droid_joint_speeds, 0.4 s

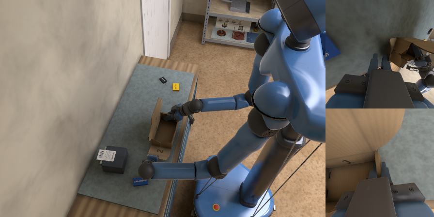R joints -22 -11 103 -19 -49 29, 505 -105 44, 72 2 -69, 1 -100 -2, 13. L joints 17 11 85 39 -104 -10, 489 200 60, 2 -64 -77, 0 -77 64, 14. Torso joints 703. Base. Camera 280 836 1336, 16 -60 -78, -97 -26 0

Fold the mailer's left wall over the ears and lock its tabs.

[-0.06, 0.01, -0.04, -0.13, -0.02, 0.07, 0.95, -0.18, -0.31, 0.43, 0.22, 0.49, -0.18, 0.48, -0.001, 0.000, 0.000, 0.000]
